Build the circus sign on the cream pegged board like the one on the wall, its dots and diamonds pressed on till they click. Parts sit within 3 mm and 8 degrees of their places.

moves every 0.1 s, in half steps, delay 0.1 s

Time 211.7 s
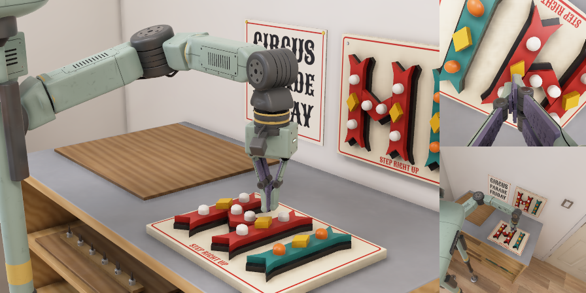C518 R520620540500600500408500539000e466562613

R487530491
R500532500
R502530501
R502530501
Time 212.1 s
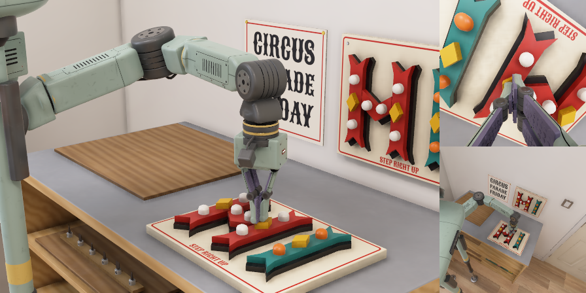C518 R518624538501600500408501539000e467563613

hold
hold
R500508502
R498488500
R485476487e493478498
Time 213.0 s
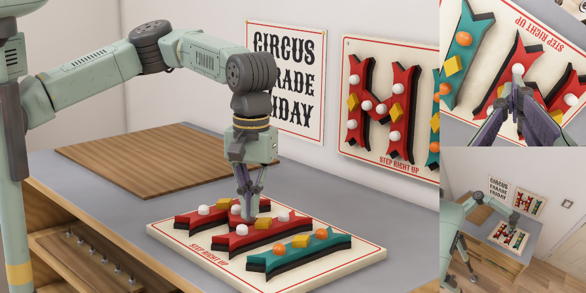C518 R511620533500600500408500539000e466559611

R487528491
R498530499
R500530500
R500530500
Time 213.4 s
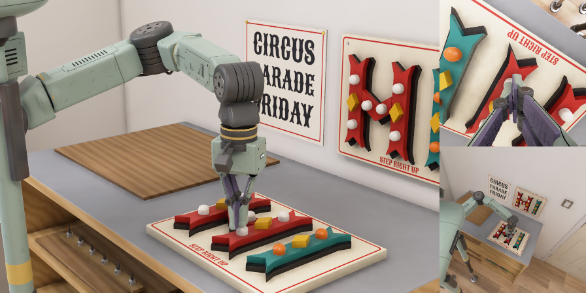C518 R508623531501600500408501539000e466560611

hold
hold
R500510500
R501494504
R504480517
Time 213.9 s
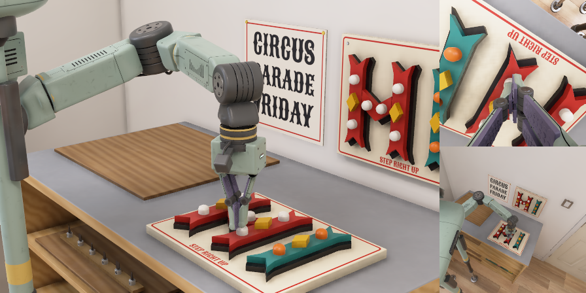C518 R508623531500600500408500539000e466560611

R509472535
R515482552
R517496560
R516510556
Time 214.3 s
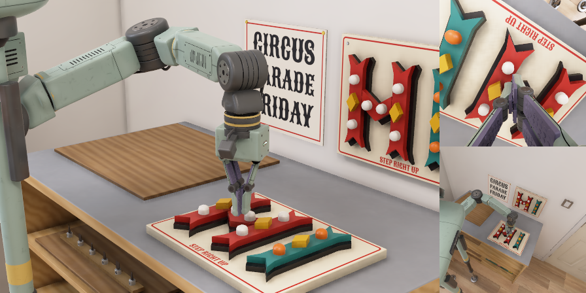C518 R510620540500600500408500539000e463559617

R513520544
R508526525
R502526508
R499526502
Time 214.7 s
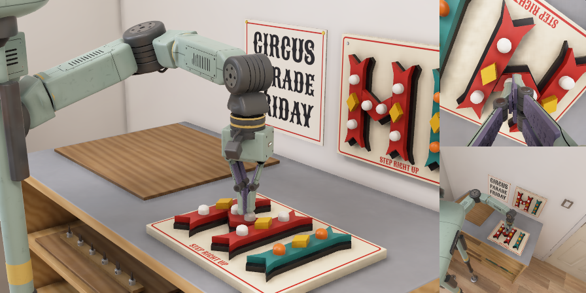C518 R512623546500600500408500539000e461561621

R499530502
R500532502
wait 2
R500510502
R497492505
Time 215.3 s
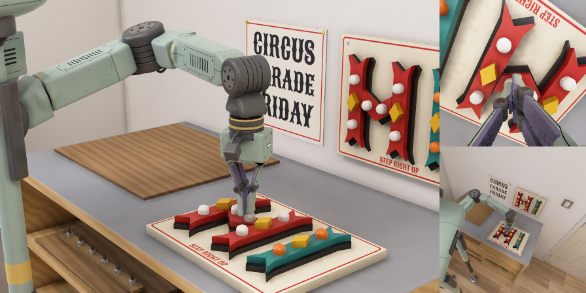C518 R512623546501600500408501539000e461561621

R488480517
R477474530
R470490538
R472512536
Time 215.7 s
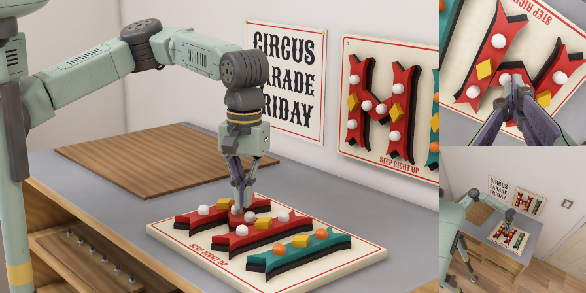C518 R509620550500600500408500539000e457559626

R483526523
R494526510
R500526500
R500530500
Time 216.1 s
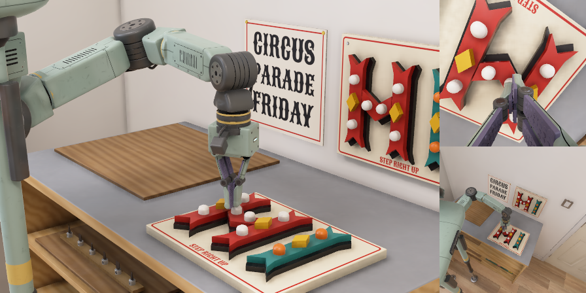C518 R506623554501600500408501539000e455560629

R500532500
hold
hold
R500510500
R496494501
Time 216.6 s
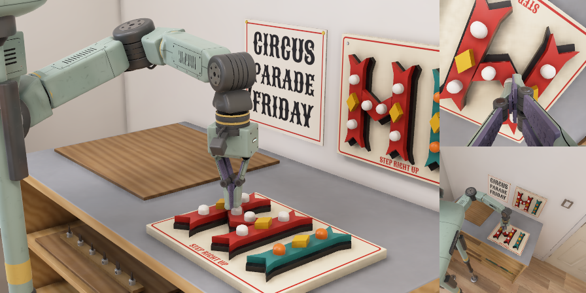C518 R506623554501600500408501539000e455560629

R482480500
R463472501
R447480501
R440496500
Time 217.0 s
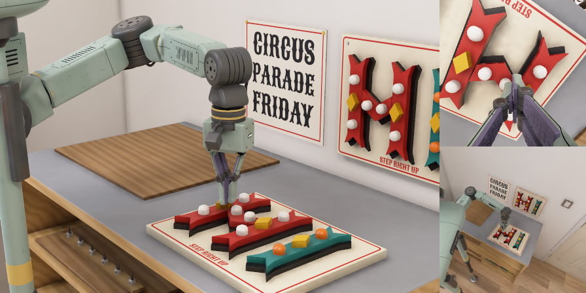C518 R501620554500600500408500539000e452558631

R445510501
R455520501
R473526500
R490528500
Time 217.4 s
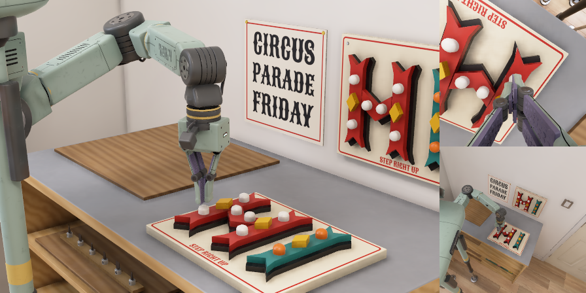C518 R492621555501600500408500539000e449557634

R500524500
R500528500
R500530500
hold
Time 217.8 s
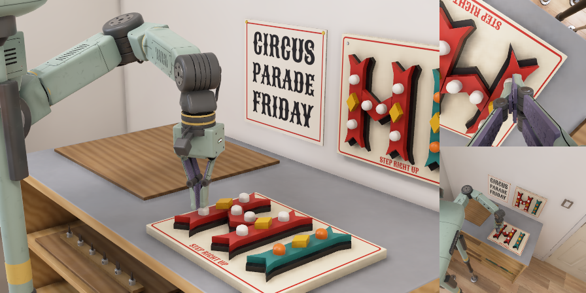C518 R490623555501600500408501539000e449558635

hold
R500508500
R503488503
R520478514
R538476528
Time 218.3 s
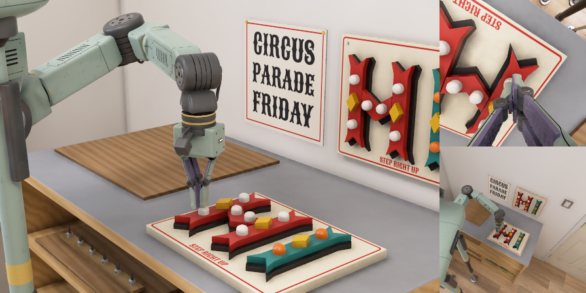C518 R491622555500600500408500539000e448558635

R548494536
R548512536
R530524523
R510530508
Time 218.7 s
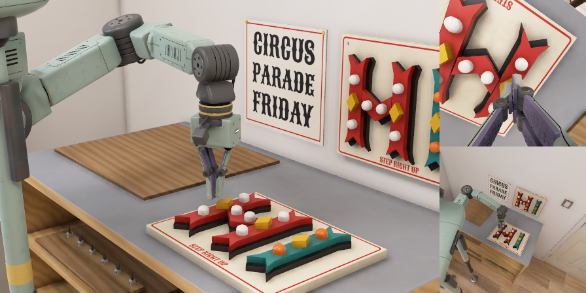C518 R500622562500600500408500539000e448560636

R500530500
R500530498
R500530498
hold
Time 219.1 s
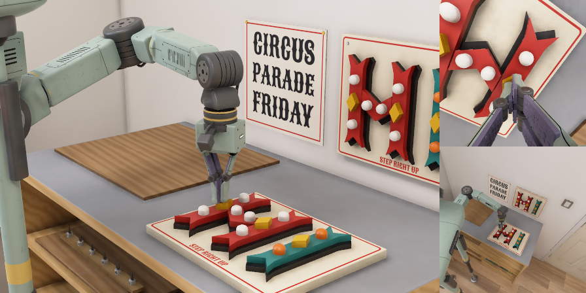C518 R500624562501600500408501539000e449561636

hold
R500508498
R504488501
R517476512
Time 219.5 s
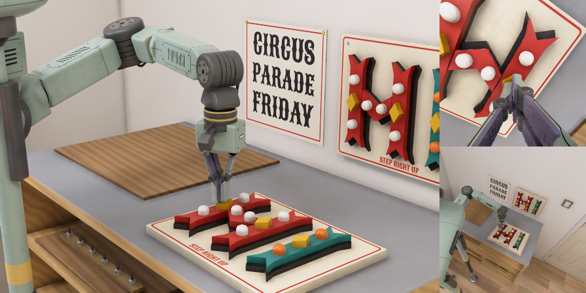C518 R501623562500600500408500539000e449560636

R533472525
R545488534
R547508534
R532522523
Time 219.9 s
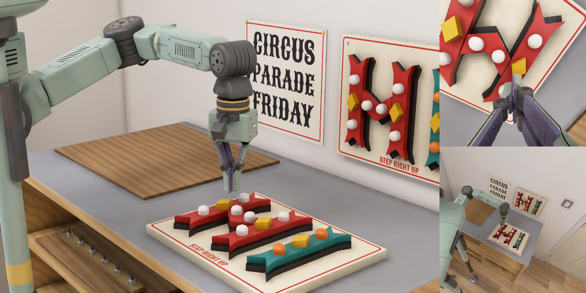C518 R509621568500600500408500539000e449561636

R513528509
R500530502
R500530500
R500530500
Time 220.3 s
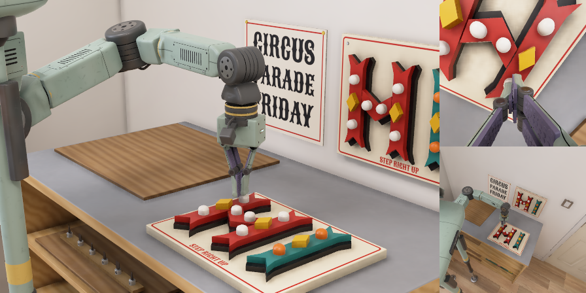C518 R510623570501600500408501539000e449562636

hold
hold
R500516500
R500500500
R500484500
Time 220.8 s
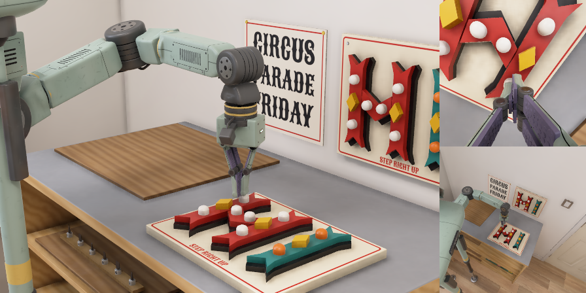C518 R510623570500600500408500539000e449562636

R500472500
R500476498
R500490500
hold
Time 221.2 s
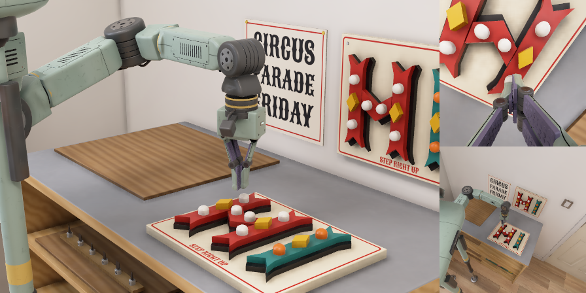C518 R510619569500600500408500539000e449560636

hold
hold
hold
R500500500500500500529
hold
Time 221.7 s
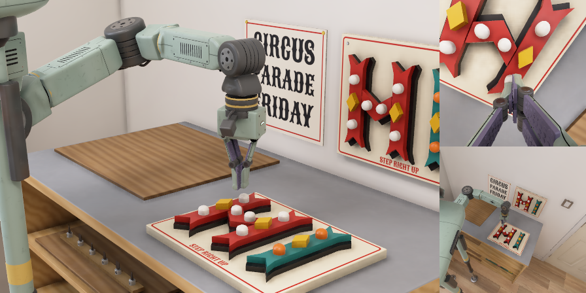C518 R510619570500600500408500539000e449560636

hold
hold
hold
hold
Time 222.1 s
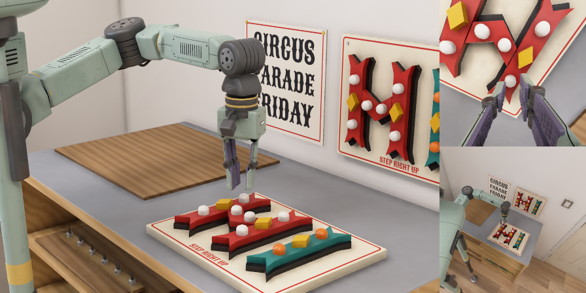C518 R510619570500600500408500539026e449560636

hold
hold
R502506500500510500500
R505514497500528500500
R507526496500532500500
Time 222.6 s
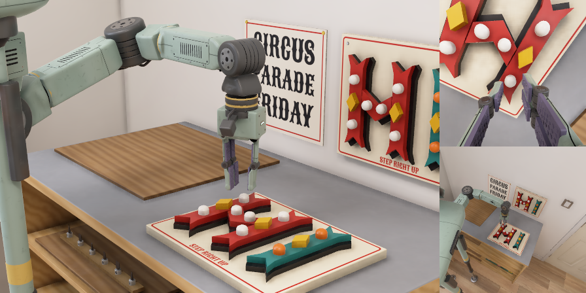C518 R510620570500600500410500544029e449562636

R503534497500520500500
R500528500
R500516500
hold
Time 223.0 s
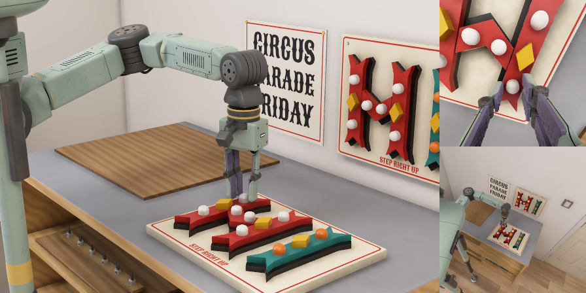C518 R511625569500600500416500555029e450565636

R500500500
hold
hold
R500500500500500500481
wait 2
